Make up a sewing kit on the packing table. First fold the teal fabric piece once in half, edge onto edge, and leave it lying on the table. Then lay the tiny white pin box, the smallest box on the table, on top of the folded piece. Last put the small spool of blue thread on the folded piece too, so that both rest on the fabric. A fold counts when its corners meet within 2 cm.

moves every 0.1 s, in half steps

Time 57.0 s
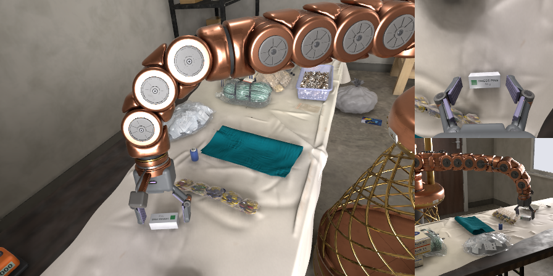C535 R466607334500598479400500503085e521528360

hold
hold
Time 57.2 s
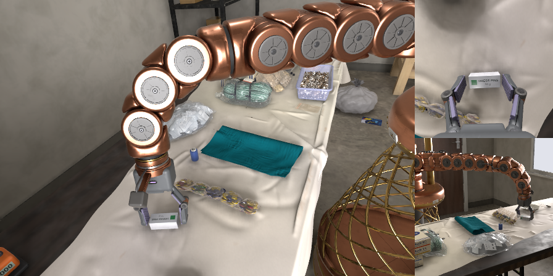C535 R466607334500598479400500503069e521528360

hold
R500500500
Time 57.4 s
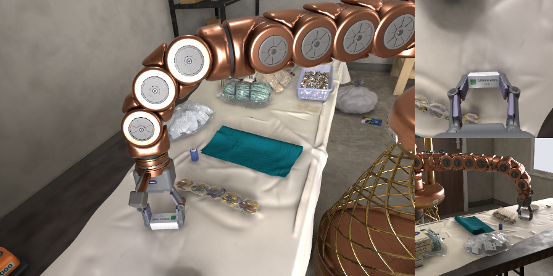C535 R466607334500598479400500503060e521528360

hold
R500484500
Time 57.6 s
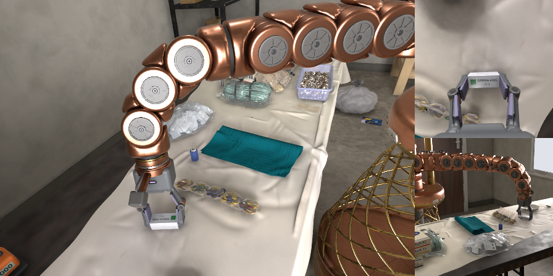C535 R466607334500598479400500503060e521528360

R500458500
R502426505
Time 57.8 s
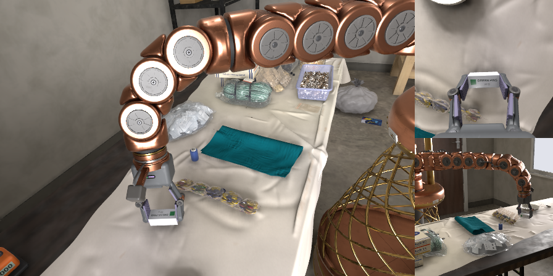C535 R466602334500598479400500503060e521525360

R504402515
R511412525502504501500
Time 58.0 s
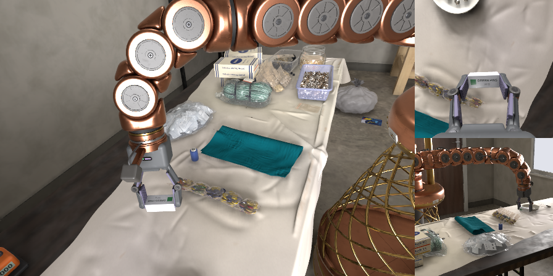C535 R466591336499598479400500504060e522517361

R523450531500508500500
R533478533500508500500
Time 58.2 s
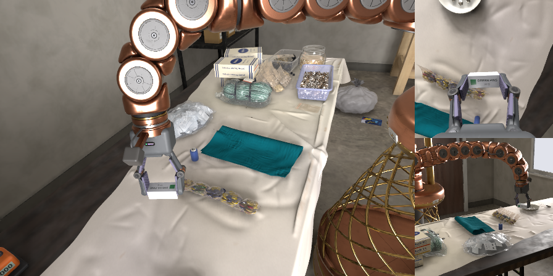C535 R469587339498598479400500507060e525509362

R539488536501508498500
R539486534500510500500
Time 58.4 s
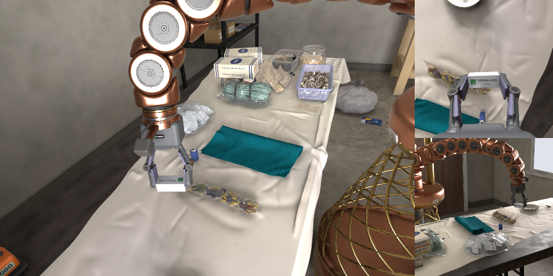C535 R473586343498598480400500510060e528503365

R547490542500512500500
R556494550501514498500
